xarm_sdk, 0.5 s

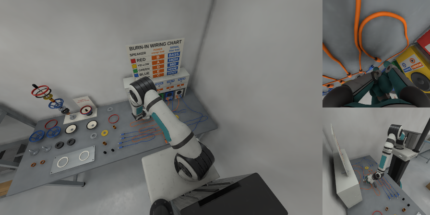R 620 67 19, 42 -47 -78, 52 -58 63, 46, tips 0 36 65, -14 13 85, 17 23 147, -17 23 146, 15 3 80. Base. Camera 13 164 918, 57 -20 -80, -33 -94 0
arm.set_servo_cartesian([620.2, 66.6, 19.0, 141.2, 0.0, 41.6])
arm.set_gripper_position(247)
arm.move_thumb(0.0, 35.7, 65.3)
arm.move_index(-13.9, 13.5, 85.4)
arm.move_middle(16.7, 23.0, 147.0)
arm.move_ring(-17.1, 22.9, 146.2)
arm.move_little(15.1, 3.3, 79.5)
base.move(0.0, 0.0, 0.0)

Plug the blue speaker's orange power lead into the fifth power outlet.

arm.set_servo_cartesian([618.6, 67.1, 3.0, 141.3, -0.1, 40.8])
arm.set_gripper_position(235)
arm.move_thumb(0.0, 31.7, 93.3)
arm.move_index(5.9, -2.1, 23.6)
arm.move_middle(16.6, 23.0, 147.1)
arm.move_ring(-17.6, 22.9, 146.1)
arm.move_little(-4.7, 4.8, 19.5)
base.move(0.2, 0.0, 0.0)
